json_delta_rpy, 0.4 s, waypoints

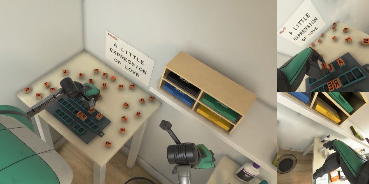R 543 -54 273, 0 0 -100, 100 0 0, 96, tips 15 -12 123, 21 106 124, 4 106 125, -13 107 122, -28 104 102. L 397 434 65, 0 0 -100, -91 -40 0, 10, tips 15 -28 124, 16 -62 125, 6 -44 64, -10 -41 57, -21 -40 52. Base. Camera 132 -235 1060, 39 50 -77, 87 -47 13

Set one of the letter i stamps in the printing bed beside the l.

{"right": {"position": {"x": 0.4, "y": -0.3, "z": -0.5}}, "left": {"position": {"x": -14.9, "y": 10.3, "z": -4.0}, "rotation": {"roll": -0.2, "pitch": 0.0, "yaw": 0.5}, "grip": 0.00, "thumb": {"thumb_x": 1.2, "thumb_y": -14.2, "thumb_z": -3.7}, "index": {"index_x": 1.9, "index_y": 12.4, "index_z": -4.1}, "middle": {"middle_x": 0.0, "middle_y": -0.5, "middle_z": -1.2}, "ring": {"ring_x": -0.6, "ring_y": -2.7, "ring_z": -1.6}, "little": {"little_x": 0.4, "little_y": 0.0, "little_z": 0.0}}, "base": {"forward": -0.6, "left": 0.5, "turn_left": 0.0}}
